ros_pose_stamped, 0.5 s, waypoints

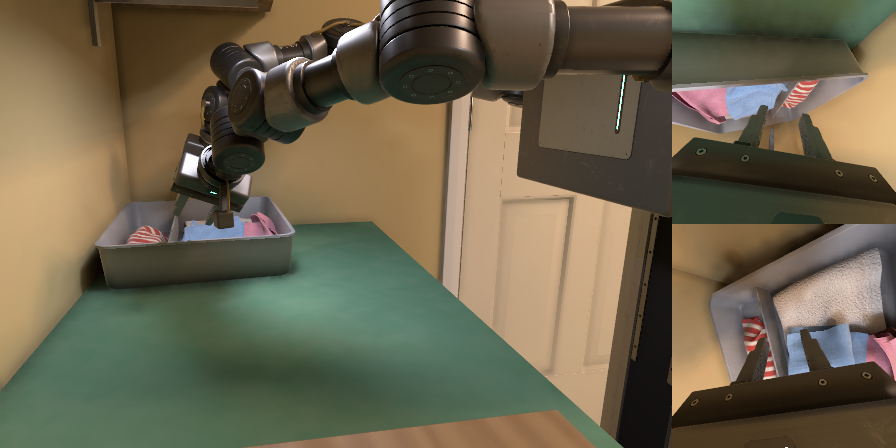R 738 -412 115, 32 -33 -89, -95 -7 -32, 45. L 721 -162 124, 39 -68 -62, 91 18 38, 45. Base. Camera 617 674 301, -16 -96 -24, -99 16 0
right_pose: {position: {x: 0.7385, y: -0.4118, z: 0.1151}, orientation: {x: 0.692, y: -0.681, z: 0.238, w: 0.004}}
right_gripper: {position: 0.0451}
left_pose: {position: {x: 0.7210, y: -0.1616, z: 0.1241}, orientation: {x: 0.631, y: 0.642, z: -0.117, w: 0.419}}
left_gripper: {position: 0.0445}
base: {forward: 0.0000, left: 0.0000, turn_left: 0.000}

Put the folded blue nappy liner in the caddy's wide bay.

right_pose: {position: {x: 0.7035, y: -0.3968, z: 0.1439}, orientation: {x: 0.677, y: -0.662, z: 0.322, w: -0.006}}
right_gripper: {position: 0.0598}
left_pose: {position: {x: 0.6882, y: -0.1380, z: 0.1558}, orientation: {x: 0.636, y: 0.644, z: -0.087, w: 0.418}}
left_gripper: {position: 0.0593}
